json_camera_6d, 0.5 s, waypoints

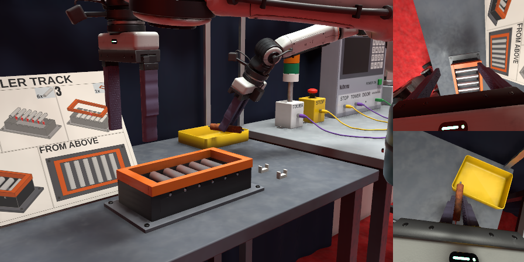R 90 -16 1203, -42 78 47, 56 -18 80, 20. L -116 -5 705, 1 97 22, -64 -16 75, 109. Base. Camera 331, -1 -98 -22
{"right": {"position": [0.090, -0.016, 1.203], "rotation": [-0.713, -0.600, 0.363, 0.564, -0.183, 0.805], "gripper": 0.020}, "left": {"position": [-0.116, -0.005, 0.705], "rotation": [-0.771, 0.149, -0.619, -0.637, -0.165, 0.753], "gripper": 0.109}, "base": [0.000, 0.000, 0.000]}

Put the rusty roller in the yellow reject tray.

{"right": {"position": [0.063, -0.039, 1.323], "rotation": [-0.762, -0.587, 0.273, 0.463, -0.199, 0.864], "gripper": 0.000}, "left": {"position": [-0.117, -0.005, 0.705], "rotation": [-0.771, 0.150, -0.619, -0.637, -0.164, 0.753], "gripper": 0.109}, "base": [0.000, 0.000, 0.000]}
